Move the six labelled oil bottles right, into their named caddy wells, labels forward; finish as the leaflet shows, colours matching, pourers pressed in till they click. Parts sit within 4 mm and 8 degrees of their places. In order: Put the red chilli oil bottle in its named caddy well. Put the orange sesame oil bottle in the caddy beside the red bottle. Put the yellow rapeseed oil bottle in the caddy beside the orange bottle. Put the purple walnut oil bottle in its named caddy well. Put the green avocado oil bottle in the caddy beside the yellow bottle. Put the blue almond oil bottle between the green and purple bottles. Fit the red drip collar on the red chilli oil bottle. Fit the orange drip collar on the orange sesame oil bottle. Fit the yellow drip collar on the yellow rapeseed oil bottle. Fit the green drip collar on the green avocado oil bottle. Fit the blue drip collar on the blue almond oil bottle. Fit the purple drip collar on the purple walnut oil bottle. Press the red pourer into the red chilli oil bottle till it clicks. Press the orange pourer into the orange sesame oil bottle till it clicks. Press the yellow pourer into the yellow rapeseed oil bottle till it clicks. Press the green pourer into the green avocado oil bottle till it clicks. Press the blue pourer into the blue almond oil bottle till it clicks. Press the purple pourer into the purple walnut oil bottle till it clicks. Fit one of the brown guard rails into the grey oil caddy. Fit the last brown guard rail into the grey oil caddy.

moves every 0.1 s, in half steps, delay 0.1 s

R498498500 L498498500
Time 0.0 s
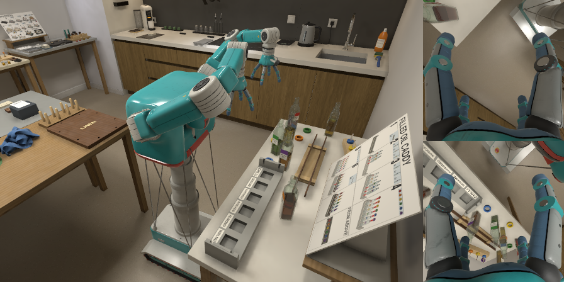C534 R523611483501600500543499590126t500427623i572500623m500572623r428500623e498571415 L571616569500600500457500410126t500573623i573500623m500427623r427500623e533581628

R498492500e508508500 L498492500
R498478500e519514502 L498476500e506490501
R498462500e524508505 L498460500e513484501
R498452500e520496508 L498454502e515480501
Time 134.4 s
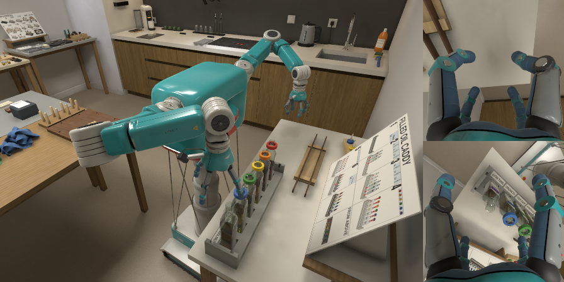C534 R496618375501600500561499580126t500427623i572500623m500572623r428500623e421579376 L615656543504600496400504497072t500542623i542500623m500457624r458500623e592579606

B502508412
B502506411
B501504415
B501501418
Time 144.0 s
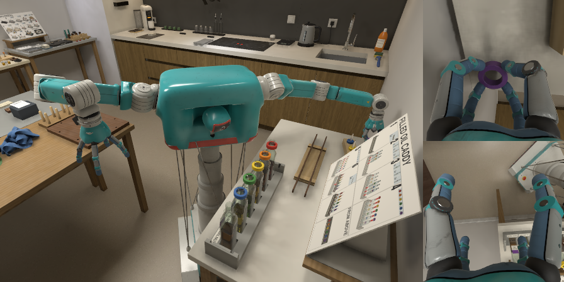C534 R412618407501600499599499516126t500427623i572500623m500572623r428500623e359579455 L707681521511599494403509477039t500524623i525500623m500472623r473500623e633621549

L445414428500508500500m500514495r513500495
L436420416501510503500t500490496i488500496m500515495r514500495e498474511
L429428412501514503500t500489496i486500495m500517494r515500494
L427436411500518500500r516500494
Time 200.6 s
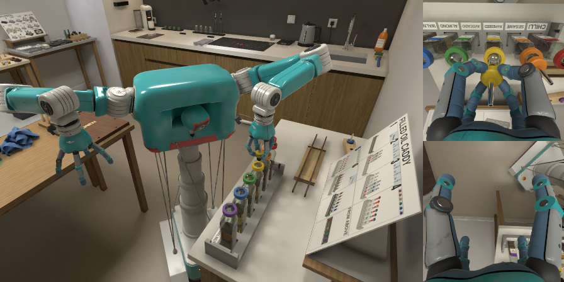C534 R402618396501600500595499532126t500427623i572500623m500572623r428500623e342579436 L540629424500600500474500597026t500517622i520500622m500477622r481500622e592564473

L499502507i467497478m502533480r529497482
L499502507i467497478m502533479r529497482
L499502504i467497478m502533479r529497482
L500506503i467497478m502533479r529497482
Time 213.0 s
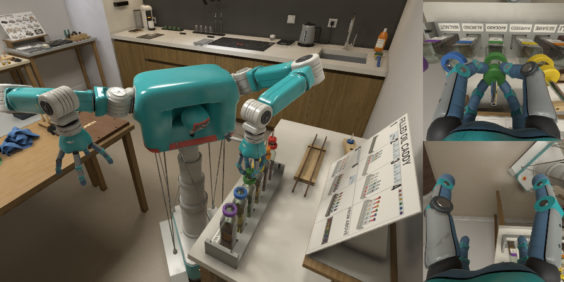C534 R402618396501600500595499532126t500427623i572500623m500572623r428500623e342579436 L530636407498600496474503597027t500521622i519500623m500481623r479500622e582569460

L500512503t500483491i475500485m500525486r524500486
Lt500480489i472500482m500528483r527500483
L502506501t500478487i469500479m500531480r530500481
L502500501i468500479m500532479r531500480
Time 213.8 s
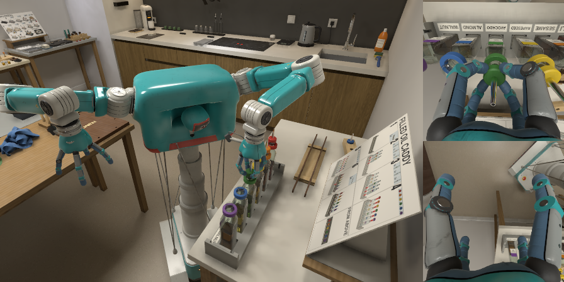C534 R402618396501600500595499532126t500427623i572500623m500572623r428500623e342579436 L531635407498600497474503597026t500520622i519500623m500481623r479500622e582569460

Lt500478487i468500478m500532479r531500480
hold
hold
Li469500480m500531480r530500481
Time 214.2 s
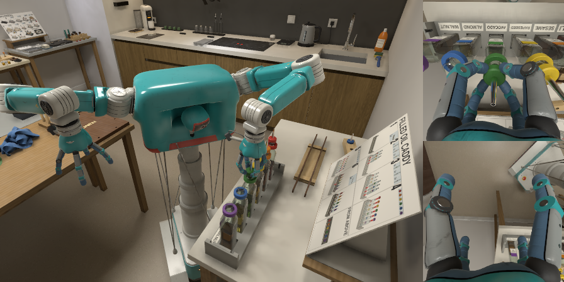C534 R402618396501600500595499532126t500427623i572500623m500572623r428500623e342579436 L531635407498600496474503597026t500520622i518500623m500481623r479500622e582569460

L497500503t500489495i484500492m500516492r516500493
L497506503t500501500i500500501m500500501r500500501e498500499
L500502503t500502500i501500500m500499500r499500500e497496500
Lt500502500i502500500m500497500r498500500
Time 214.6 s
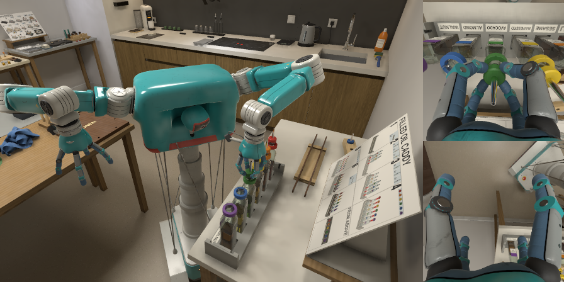C534 R402618396501600500595499532126t500427623i572500623m500572623r428500623e342579435 L530636407498600496474503597030t500523623i520500624m500479624r477500623e581569460

L502492501t500503500i503500499m500497499r497500499
L500488500t500509500i511500499m500489499r491500500
L499480502t500516500i520500499m500483500r484500500
L500468503t500513501i516500500r487500501
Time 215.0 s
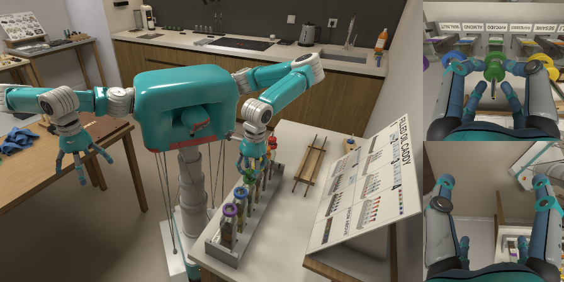C534 R402618396501600500595499532126t500427623i572500623m500572623r428500623e342579435 L531634407498600496474503597047t500531623i529500623m500471623r470500623e581568461

L500442503t500508500
L500418503r496500500
L511408509t500501500i501500500
L526412522500498500500e510462535
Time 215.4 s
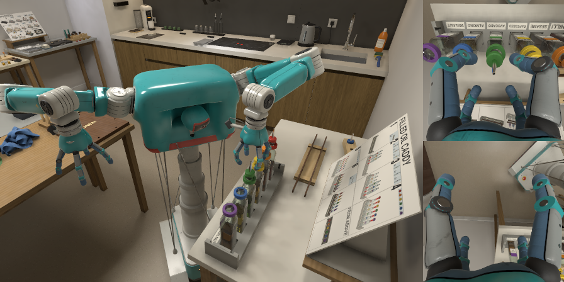C534 R402618396501600500595499532126t500427623i572500623m500572623r428500623e342579435 L531618408498600496474503597064t500539623i539500623m500461623r462500623e581562464

L555428540500494500500e535468555
L582442557500492500500e556480574
L601462570501488498500e567494586
L605480574503482500500e567506594
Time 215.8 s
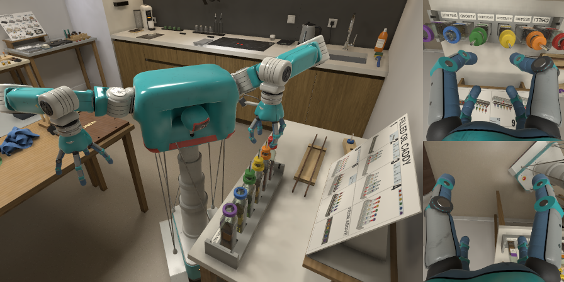C534 R402618396501600500595499532126t500427623i572500623m500572623r428500623e342579436 L548606419498600496468503595065t500539623i539500623m500461623r461500623e592557479

L606496572503478500500e563514596
L608508571501474498500e556522595
L606518569501472498500e549526598
L603526567500470500500e540532593
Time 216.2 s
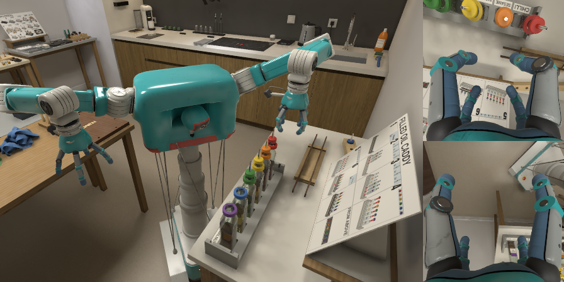C534 R402618396501600500595499532126t500427623i572500623m500572623r428500623e342579435 L571608434499600496451503587065t500539623i539500623m500461623r461500623e604562501

L603534564501470498500e533534589
L601542563503470500500
L600548561503470500500
L599550559500468500500
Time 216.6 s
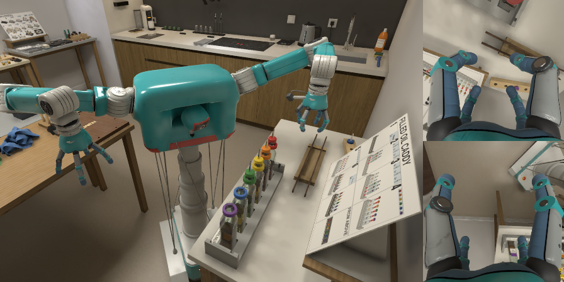C534 R402618396501600500595499532126t500427623i572500623m500572623r428500623e342579436 L594617448500600497433502574065t500539623i539500623m500461623r461500623e610570520

L598550557500468500500
L597552559501470498500
L597554559501470498500
L598554557500470500500
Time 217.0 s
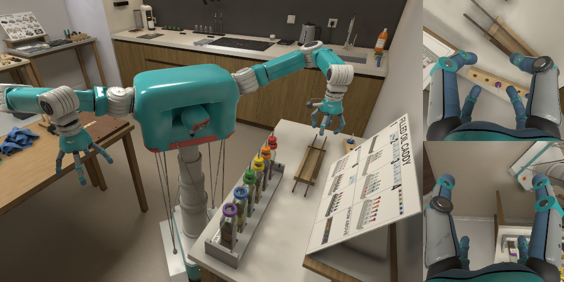C534 R402618396501600500595499532126t500427623i572500623m500572623r428500623e342579436 L615629460500600498417502556065t500539623i539500623m500461623r461500623e611576534

L599552559502468501500
L598550560503468500500
L597548562501470498500
L597546564500470500500
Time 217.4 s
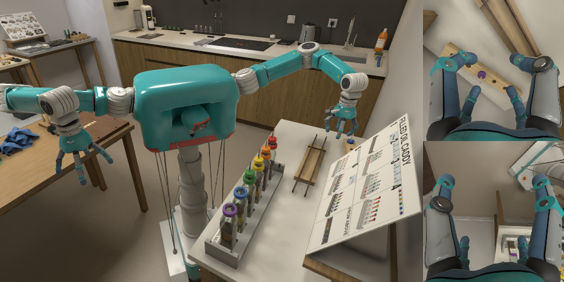C534 R402618396501600500595499532126t500427623i572500623m500572623r428500623e342579436 L637641474500600499406501535065t500539623i539500623m500461623r461500623e610578541

L596544569500470500500
L595544573500470500500
L591546578500474500500
L588548582501478498500
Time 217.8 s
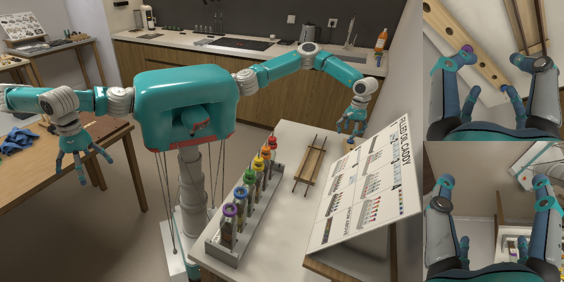C534 R402618396501600499595499532126t500427623i572500623m500572623r428500623e342579436 L658651490499600499401500514065t500539623i539500623m500461623r461500623e610580541

L583548589501482498500
L576548591500486500500
L564542583500490500500
L550536572
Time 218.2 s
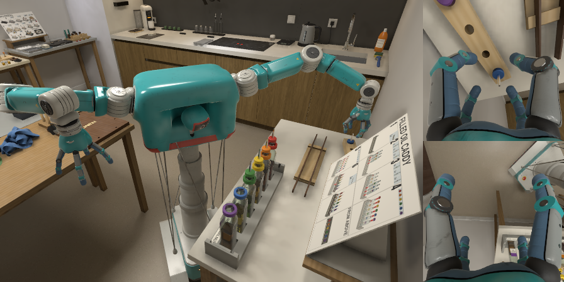C534 R402618396501600499595499532126t500427623i572500623m500572623r428500623e342579436 L674661509499600500400499503065t500539623i539500623m500461623r461500623e612583537

L532526552500498497500
L519514534
L507504516
hold
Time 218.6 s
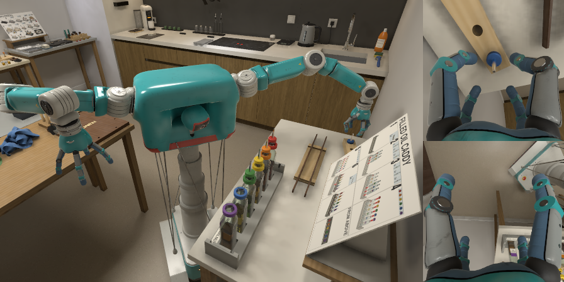C534 R402618396501600499595499532126t500427623i572500623m500572623r428500623e342579436 L679665517500600500400500503065t500539623i539500623m500461623r461500623e613586534

hold
hold
L502514501t500496500i496500500m500504500r504500500
L503532503t500495500i495500500m500505500r505500500
L503552503t500495500i495500500
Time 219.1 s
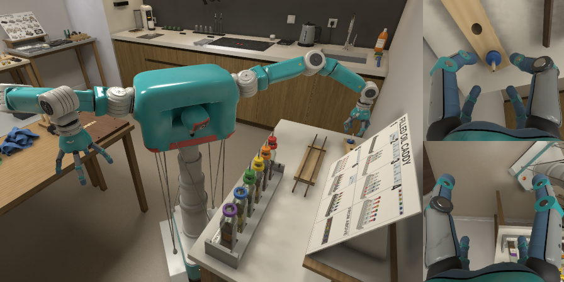C534 R402618396501600499595499532126t500427623i572500623m500572623r428500623e342579436 L679668517500600500400500503062t500537623i538500623m500462623r462500623e614587533

L500562503t500495500i495500500m500505500r505500500
L499556502t500495500i495500500m500505500r505500500
L500538500t500495500i495500500m500505500r505500500
L500520500t500495500i495500500m500505500r505500500
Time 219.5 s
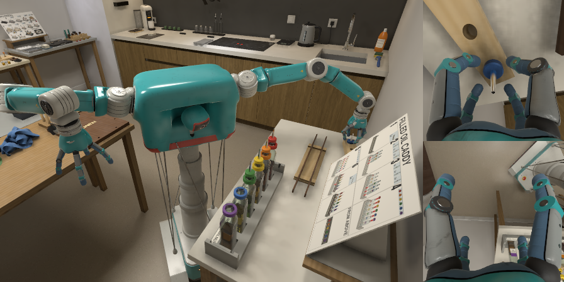C534 R402618396501600500595499532126t500427623i572500623m500572623r428500623e342579436 L679680517500600500400500503050t500531623i532500623m500468623r468500623e616594529

Lt500495500i495500500m500505500r505500500
Lt500495500i495500500m500505500
Lt500495500i495500500m500505500r504500500
Lt500495500i495500500m500500499r504500500
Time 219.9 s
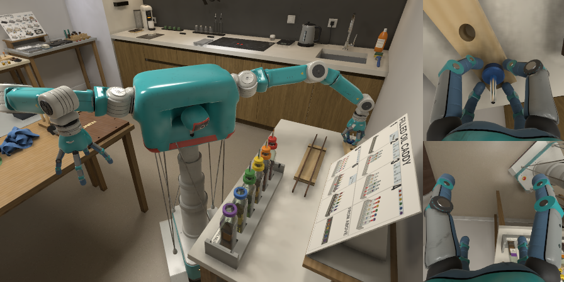C534 R402618396501600499595499532126t500427623i572500623m500572623r428500623e342579436 L680681517501600500400501503040t500525623i527500623m500472623r472500623e616594529

Lt500495500i495500500m500500499r504500500
Lt500495500i495500500r504500500
Lt500495500i495500500r504500500
Lt500494500i495500500r504500500
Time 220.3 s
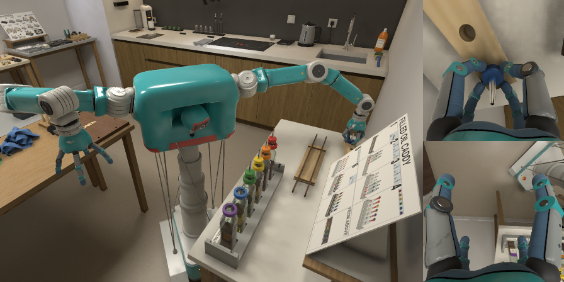C534 R402618396501600500595499532126t500427623i572500623m500572623r428500623e342579436 L679681517501600500400501503036t500521624i522500623m500472623r476500623e616594529

L500500500t500500499i500500499m500499500r504500500
Lt500500499i500500499r502500500
Lt500489495i485500493m500513496r513500494
Lt500480490i473500486m500526489r524500487
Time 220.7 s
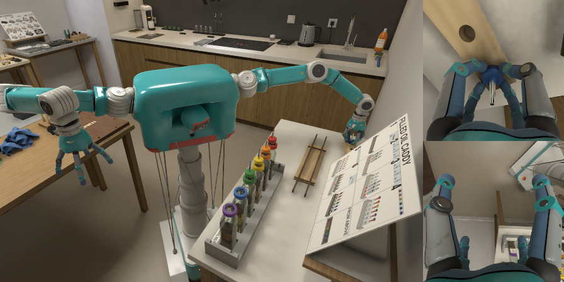C534 R402618396501600500595499532126t500427623i572500623m500572623r428500623e342579436 L679681517500600500400500503036t500520623i522500623m500472623r479500623e616594529

Lt500474485i465500477m500533481r532500479
Lm500528484
Li467500478
hold
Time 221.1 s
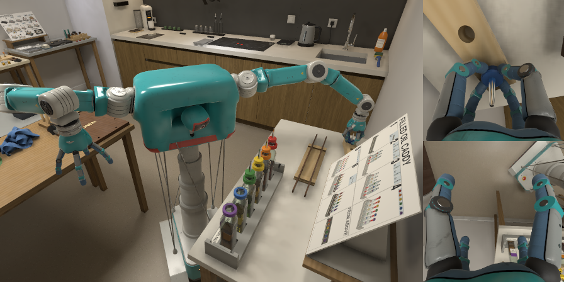C534 R402618396501600500595499532126t500427623i572500623m500572623r428500623e342579436 L679682517500600500400500503026t500517623i520500622m500478621r480500622e616594529

L502496501t500477486
L502484501
L500466500
L497438495
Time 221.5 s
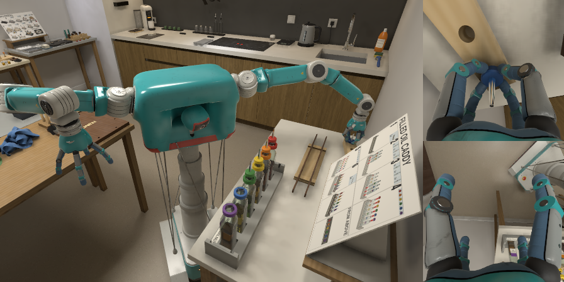C534 R403618396501600500595499532126t500427623i572500623m500572623r428500623e342579436 L679680517500600500400500503026t500517623i520500622m500478621r480500622e615592530

L492416488
L474406466500502500500
L457404439500506500500
L444410417500510500500
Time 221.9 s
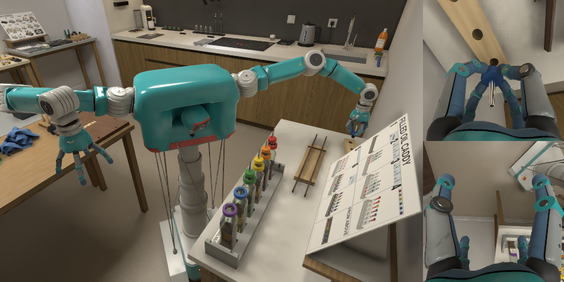C534 R402618396501600499595499532126t500427623i572500623m500572623r428500623e342579435 L676662511501600500400501504026t500517623i520500622m500477621r480500622e612582538

L434422407502512501500
L429434403502516501500
L428442402500520500500
L424446404499524502500
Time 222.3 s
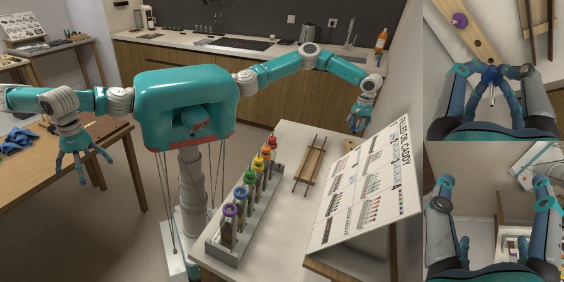C534 R402618396501600500595499532126t500427623i572500623m500572623r428500623e342579436 L661646491501600500401501514026t500517623i520500622m500477621r480500622e610579541

L421450404499528502500
L418454404500530500500
L416458407500530500500
L412462412502530501500
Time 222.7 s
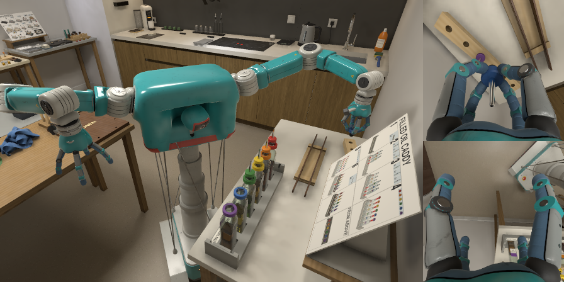C534 R402618396501600499595499532126t500427623i572500623m500572623r428500623e342579436 L644636470501600500406501534026t500517623i520500622m500477621r480500622e612578534

L408464414500530500500
L402466417500528500500e503486440
L400468420499528502500
L395470424499530502500
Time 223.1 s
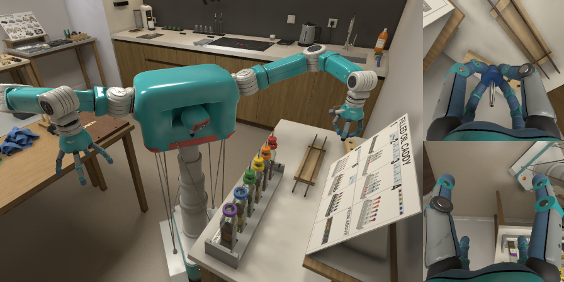C534 R402618396501600499595499532126t500427623i572500623m500572623r428500623e342579436 L624629451501600500416501554026t500517623i520500622m500477621r480500622e612576521

L394476428500530500500
L392478430500530500500
L389480430500530500500
L391480428500530500500i467501479m501528483r531501479e476484410
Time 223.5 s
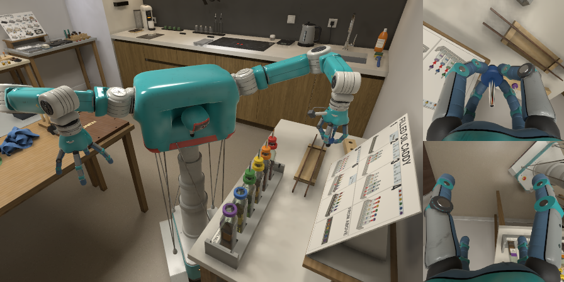C534 R402618396501600499595499532126t500427623i572500623m500572623r428500623e342579436 L600624434501600500430501572026t500517623i520500622m500477621r480500622e611574504

L391482428500530500500e468482406
L392482427499530502500e461486406
L393484425499528502500e451490403
L396484422500528500500
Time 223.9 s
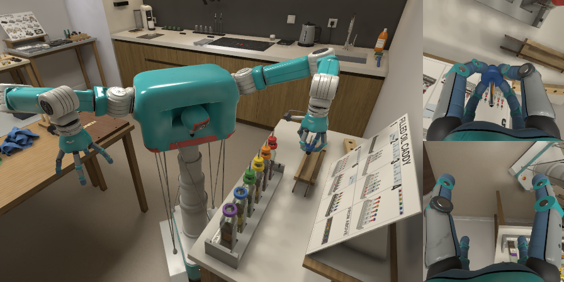C534 R402618396501600499595499532126t500427623i572500623m500572623r428500623e342579436 L576621418500600500448500585026t500517623i520500622m500478621r480500622e602571483

L393486422500528500500
L390492425499524502500
L386500427497520500500
L382510436497518500500e410504421
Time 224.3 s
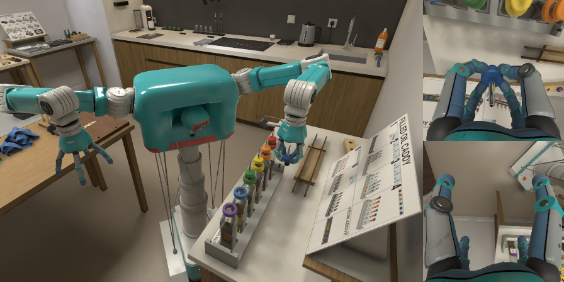C534 R402618396501600499595499532126t500427623i572500623m500572623r428500623e342579436 L553619401500600500465500594026t500517623i520500623m500478621r480500622e585571462

L380520448500514500500i467501479m501528483r531501479e408508432
L392528468500508500500i467501479m501528483r531501479
L409534485498504499500i467501479m501528483r531501479
L439528496497502500500i467501479m501528483r531501479
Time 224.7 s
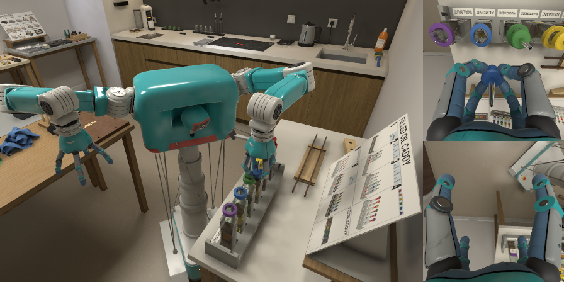C534 R402618396501600500595499532126t500427623i572500623m500572623r428500623e342579436 L528625391501600500474500596026t500517623i520500623m500478621r480500622e568574450

L462518502i467501479m501528483r531501479
L483508504t500478487i467501479m501528483r531501479
Li467501479m501528483r531501479
Li467501479m501528483r531501479
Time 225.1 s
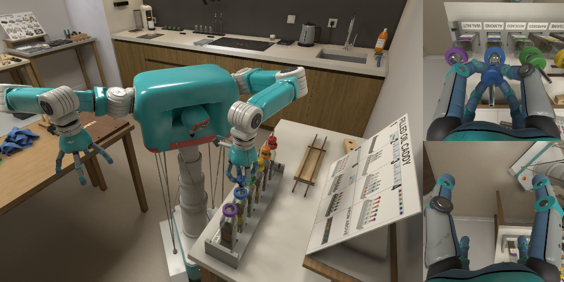C534 R402618396501600500595499532126t500427623i572500623m500572623r428500623e342579436 L521629391500600500474501597026t500517623i520500623m500478621r480500622e566575449

Li467502479m501528483r531502479
Li467502479m501528483r531502479
Li467502479m501528483r531502479
Li467502479m501528483r531502479
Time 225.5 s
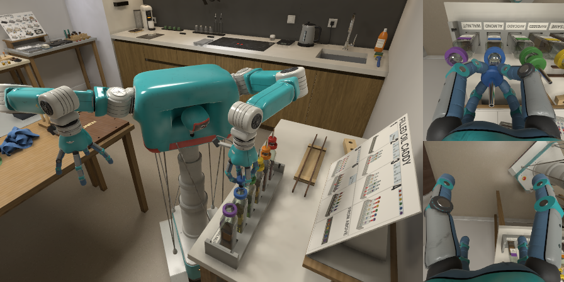C534 R402618396501600500595499532126t500427623i572500623m500572623r428500623e342579436 L521629391500600499474501597026t500517623i520500623m500478621r480500622e566575449

Li467502479m501528483r531502479
Li467502479m501528483r531502479
Li467502479m501528483r531502479
Li467502479m501528483r531502479
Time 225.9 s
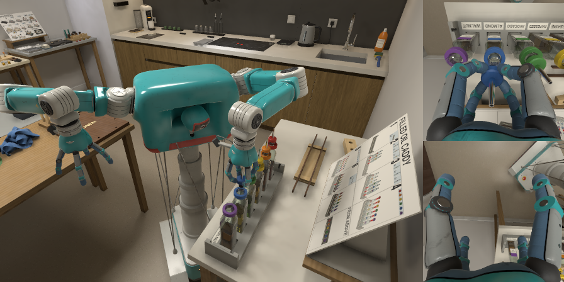C534 R402618396501600500595499532126t500427623i572500623m500572623r428500623e342579436 L521629391500600499474501597026t500517623i520500623m500478621r480500622e566575449

Li467502479m501528483r531502479
L499498504i467502479m501528483r531502479
L499500507i467502479m501528483r531502479
L499502507i467502479m501528483r531502479
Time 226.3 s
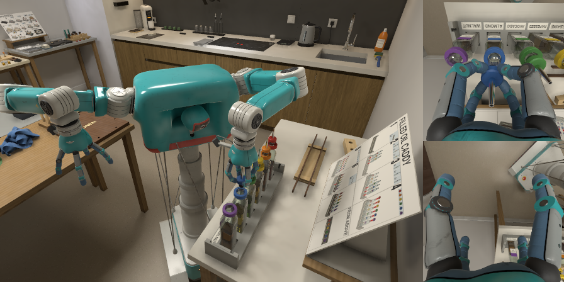C534 R402618396501600500595499532126t500427623i572500623m500572623r428500623e342579436 L521629391500600499474501597026t500517623i520500623m500478621r480500622e566575449

L499504507i467502479m502528483r531502479
L499504507i467502479m502528483r531502479
L499506504i467502479m502528483r531502479
L499512502i467502479m502528483r531502479
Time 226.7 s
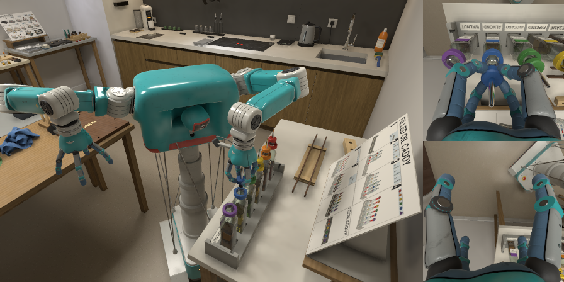C534 R402618396501600500595499532126t500427623i572500623m500572623r428500623e342579436 L521630392500600499474501597026t500517623i520500623m500478621r480500622e567576449

L499520502i467502479m502528483r531502479
L499524502i467502479m502528483r531502479
L500526503i467502479m502528483r531502479
L500522503i467502479m502528483r531502479
